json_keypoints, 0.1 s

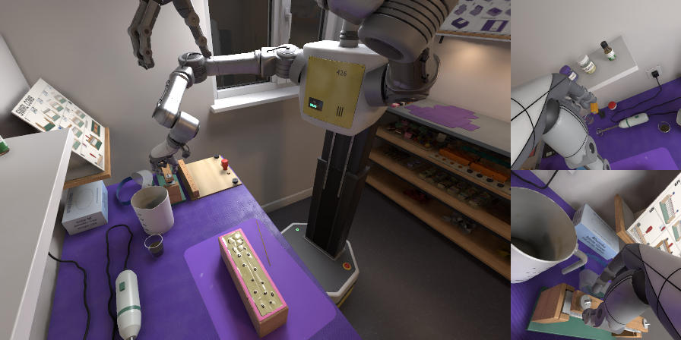R 651 -326 149, -14 -22 -96, 84 -54 0, 14, tips 15 29 134, 17 72 135, 7 46 79, -11 44 71. L 675 -6 606, 0 0 -100, -100 0 0, 104, tips 9 10 133, 25 -112 135, 6 -113 135, -11 -113 131. Base. Camera 893 461 687, -54 -61 -58, -74 67 -1
{"right": {"points": [668.5, -299.3, 264.7, 636.9, -316.4, 148.9, 665.8, -335.0, 148.9], "thumb": [15.0, 28.9, 134.4], "index": [16.5, 72.5, 135.3], "middle": [6.7, 46.5, 79.5], "ring": [-10.8, 43.6, 70.9]}, "left": {"points": [675.6, -6.5, 725.9, 613.5, -6.2, 606.1, 737.2, -6.2, 605.8], "thumb": [8.8, 9.9, 133.1], "index": [24.9, -112.5, 134.8], "middle": [6.5, -112.6, 135.3], "ring": [-11.3, -113.2, 131.3]}, "base": [0.0, 0.0, 0.000]}

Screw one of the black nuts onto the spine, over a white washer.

{"right": {"points": [668.0, -299.1, 281.6, 636.2, -316.0, 165.9, 665.5, -334.9, 165.8], "thumb": [15.3, 28.9, 134.4], "index": [16.4, 72.2, 135.2], "middle": [6.6, 46.7, 79.8], "ring": [-10.8, 43.6, 71.0]}, "left": {"points": [675.2, -6.5, 726.1, 613.2, -6.2, 606.2, 736.9, -6.3, 606.0]}, "base": [0.0, -0.1, 0.000]}
